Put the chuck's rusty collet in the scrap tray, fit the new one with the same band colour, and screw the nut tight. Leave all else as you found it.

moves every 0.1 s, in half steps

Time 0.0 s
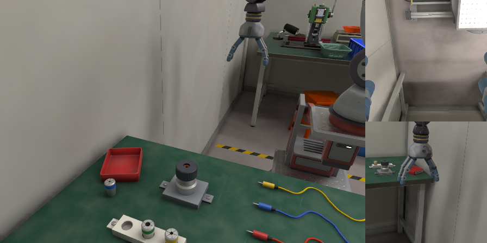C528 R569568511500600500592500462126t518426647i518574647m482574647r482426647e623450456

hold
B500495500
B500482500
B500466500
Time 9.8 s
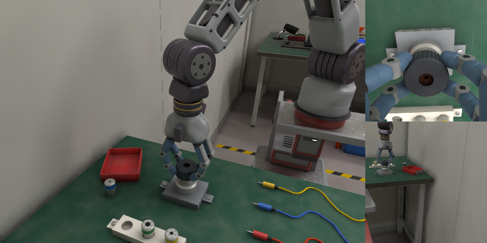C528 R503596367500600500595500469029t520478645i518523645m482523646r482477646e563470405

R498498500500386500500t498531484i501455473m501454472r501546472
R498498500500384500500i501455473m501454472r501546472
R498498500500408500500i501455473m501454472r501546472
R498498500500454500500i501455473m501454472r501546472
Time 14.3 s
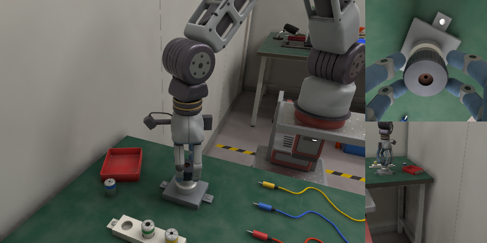C528 R503595367500600500493500600045t518470646i518531647m482531647r482470646e563470405

R500500500502608500500
R500500500500610500500
R500500500500586500500
R500500500500544500500
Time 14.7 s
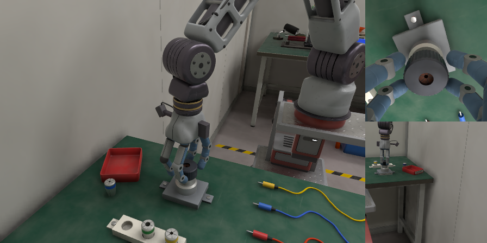C528 R503595367500600500569500572045t518470646i518531647m482531647r482470646e563470405

R500500500
hold
hold
Rt500503500i500496500m500496500r500503500
Rt500507500i500493500m500493500r500506500
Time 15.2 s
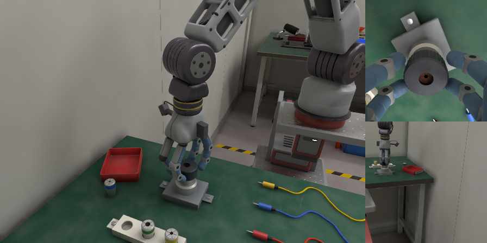C528 R503595367500600500573500569044t518470646i518530647m482530647r482470646e563470406

Rt500505500i500494500m500495500r500509500
Rt500504500i500494500m500495500r500504500
Rt500501500i500498499m500498499r500501500
Rt500515495i500479492m500478492r500520493
Rt500528488i500461481m500461481r500538482
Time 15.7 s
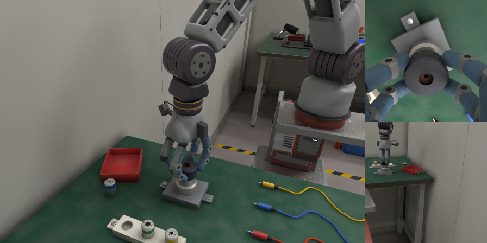C528 R503595367500600500573500569033t518475646i518524646m482525646r482475646e563470406

Rt500529487i500460480m500459480r500540480
R500498500500476500500t500525489i500465483m500464483r500535483
R500498500500434500500
R500498500500404500500
